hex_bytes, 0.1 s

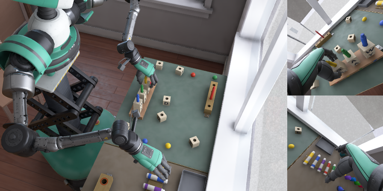R 37 965 458, 0 100 0, 95 0 -30, 96, tips 15 -12 123, 21 106 124, 4 106 125, -13 107 122, -28 104 102. L 22 1073 948, 1 100 1, -94 1 34, 42, tips 15 -18 125, 24 -75 125, 7 -75 126, -10 -43 59, -22 -40 54. Base. Camera 1157, 1 78 63, 100 -1 0

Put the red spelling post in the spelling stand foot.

8008008008008008000008008008008008008008008008008008008008008008007FF7FF7A780080080090A8008008008008008008008008008007F2821800800800800800800
